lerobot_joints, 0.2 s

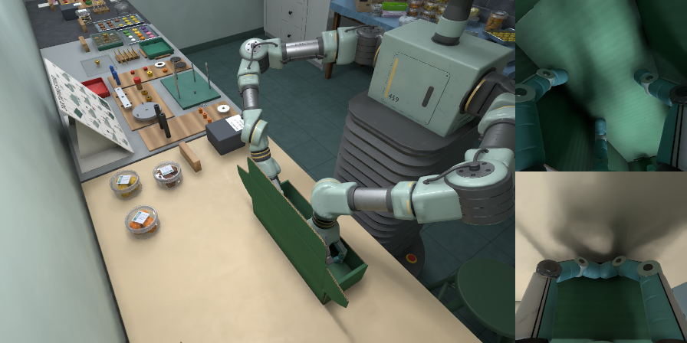R joints 85 40 -111 99 -95 50 72, 497 -119 12, 4 46 -89, -83 51 22, 7, tips 0 -7 132, 5 2 132, -20 12 131. L joints 96 20 -123 91 -103 70 44, 511 103 16, -1 0 -100, 100 -8 -1, 93, tips 0 55 146, 47 -27 146, -47 -28 146. Torso joints 324. Base. Camera 898 381 805, -39 -58 -72, -81 58 -2
{"right_j1.pos": 85.5, "right_j2.pos": 40.4, "right_j3.pos": -110.9, "right_j4.pos": 98.9, "right_j5.pos": -94.9, "right_j6.pos": 50.1, "right_j7.pos": 72.5, "right_grip.pos": 5, "right_thumb_x.pos": 0.0, "right_thumb_y.pos": -6.9, "right_thumb_z.pos": 131.6, "right_index_x.pos": 5.0, "right_index_y.pos": 1.7, "right_index_z.pos": 131.7, "right_middle_x.pos": -19.7, "right_middle_y.pos": 11.8, "right_middle_z.pos": 131.4, "left_j1.pos": 96.2, "left_j2.pos": 19.9, "left_j3.pos": -122.6, "left_j4.pos": 91.1, "left_j5.pos": -102.9, "left_j6.pos": 70.3, "left_j7.pos": 43.9, "left_grip.pos": 66, "left_thumb_x.pos": 0.0, "left_thumb_y.pos": 54.8, "left_thumb_z.pos": 146.2, "left_index_x.pos": 47.5, "left_index_y.pos": -27.2, "left_index_z.pos": 145.8, "left_middle_x.pos": -46.8, "left_middle_y.pos": -28.0, "left_middle_z.pos": 145.5, "t1.pos": 324.5, "forward.pos": 0.0, "left.pos": 0.0, "turn_left.pos": 0.0}

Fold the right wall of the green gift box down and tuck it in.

{"right_j1.pos": 82.3, "right_j2.pos": 40.6, "right_j3.pos": -109.5, "right_j4.pos": 97.2, "right_j5.pos": -92.8, "right_j6.pos": 47.6, "right_j7.pos": 69.8, "right_grip.pos": 5, "right_thumb_x.pos": 0.0, "right_thumb_y.pos": 10.5, "right_thumb_z.pos": 118.3, "right_index_x.pos": -18.9, "right_index_y.pos": -10.4, "right_index_z.pos": 109.2, "right_middle_x.pos": -3.2, "right_middle_y.pos": 1.9, "right_middle_z.pos": 116.4, "left_j1.pos": 95.0, "left_j2.pos": 19.8, "left_j3.pos": -122.9, "left_j4.pos": 90.4, "left_j5.pos": -103.3, "left_j6.pos": 69.4, "left_j7.pos": 43.8, "left_grip.pos": 69, "left_thumb_x.pos": 0.0, "left_thumb_y.pos": 56.6, "left_thumb_z.pos": 146.5, "left_index_x.pos": 49.3, "left_index_y.pos": -28.1, "left_index_z.pos": 146.9, "left_middle_x.pos": -48.7, "left_middle_y.pos": -28.0, "left_middle_z.pos": 146.5, "t1.pos": 323.8, "forward.pos": 0.1, "left.pos": 0.1, "turn_left.pos": 0.0}
